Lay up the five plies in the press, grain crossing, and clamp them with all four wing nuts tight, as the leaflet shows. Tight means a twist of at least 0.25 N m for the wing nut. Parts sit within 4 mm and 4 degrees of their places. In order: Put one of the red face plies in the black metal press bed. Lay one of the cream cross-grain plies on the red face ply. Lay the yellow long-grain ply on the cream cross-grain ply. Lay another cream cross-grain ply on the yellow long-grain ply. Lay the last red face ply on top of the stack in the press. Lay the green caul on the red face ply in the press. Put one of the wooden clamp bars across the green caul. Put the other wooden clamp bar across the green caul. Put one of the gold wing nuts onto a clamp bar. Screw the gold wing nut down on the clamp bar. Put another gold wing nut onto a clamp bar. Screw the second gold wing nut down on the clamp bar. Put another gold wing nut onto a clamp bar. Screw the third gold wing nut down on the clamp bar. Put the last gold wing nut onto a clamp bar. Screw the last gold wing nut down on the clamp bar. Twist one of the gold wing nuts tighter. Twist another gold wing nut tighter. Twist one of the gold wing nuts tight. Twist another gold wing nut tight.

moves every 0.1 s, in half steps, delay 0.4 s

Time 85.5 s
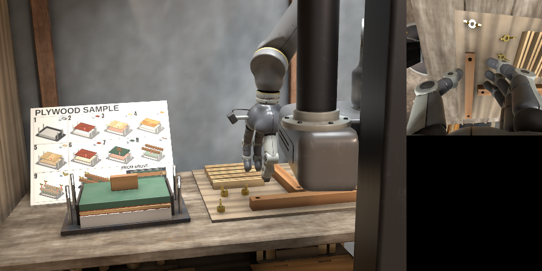C512 R543586521496600507486492599048t500463676i530534678m500534678r470535678e599438487

hold
hold
hold
hold
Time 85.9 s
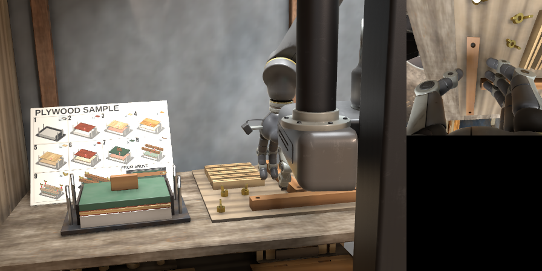C512 R549591520498600508485492599048t500463676i530534678m500534678r470535678e598440489

R500500502
hold
hold
hold
R498522500
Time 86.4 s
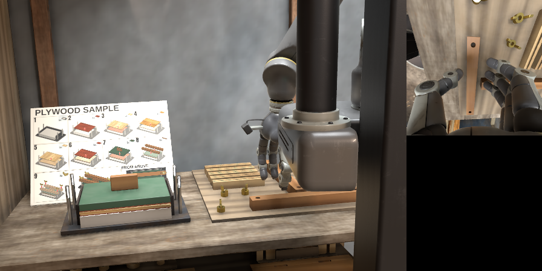C512 R549591520499600508485492599048t500463676i530534678m500534678r470535678e598440489

R498542500
R498546502e490532529
R500536500e493528525
R502530498
